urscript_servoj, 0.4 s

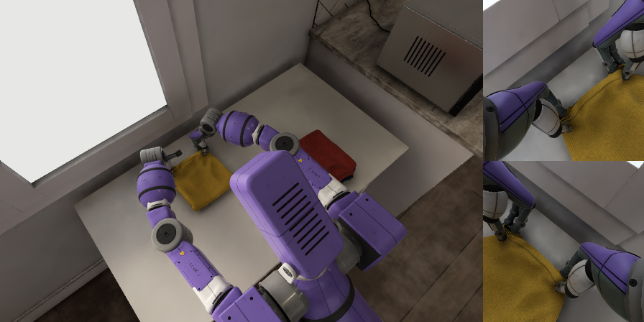R joints 121 9 -101 34 -82 60 -164, 708 -72 18, -29 5 -96, 94 19 -28, 1, tips 16 34 125, 21 50 126, 3 51 126, -13 47 121. L joints 115 10 -80 35 78 -66 17, 708 82 18, -29 -5 -96, -94 18 28, 3, tips 15 -33 125, 21 -51 126, 3 -52 126, -13 -47 122. Torso joints 307. Base. Camera 79 220 1114, 39 -31 -87, -63 -78 -1
servoj([2.1159, 0.1541, -1.7601, 0.5968, -1.4332, 1.0390, -2.8558]) # right
rq_move(251) # right
set_thumb([0.016, 0.034, 0.125]) # right
set_index([0.021, 0.050, 0.126]) # right
set_middle([0.003, 0.051, 0.126]) # right
set_ring([-0.013, 0.047, 0.121]) # right
servoj([2.0104, 0.1782, -1.3932, 0.6168, 1.3576, -1.1527, 0.2904]) # left
rq_move(246) # left
set_thumb([0.015, -0.033, 0.125]) # left
set_index([0.021, -0.051, 0.126]) # left
set_middle([0.003, -0.052, 0.126]) # left
set_ring([-0.013, -0.047, 0.122]) # left
set_torso([0.307])
set_base([0.000, 0.000, 0.0000])

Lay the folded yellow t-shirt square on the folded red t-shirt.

servoj([2.1318, 0.1875, -1.7744, 0.6756, -1.4538, 1.0245, -2.8047]) # right
rq_move(255) # right
set_thumb([0.019, 0.069, 0.108]) # right
set_index([0.018, 0.030, 0.115]) # right
set_middle([0.005, 0.039, 0.120]) # right
set_ring([-0.013, 0.047, 0.122]) # right
servoj([2.0115, 0.2127, -1.3998, 0.6904, 1.3428, -1.1570, 0.3327]) # left
rq_move(255) # left
set_thumb([0.019, -0.069, 0.108]) # left
set_index([0.019, -0.029, 0.116]) # left
set_middle([0.005, -0.041, 0.120]) # left
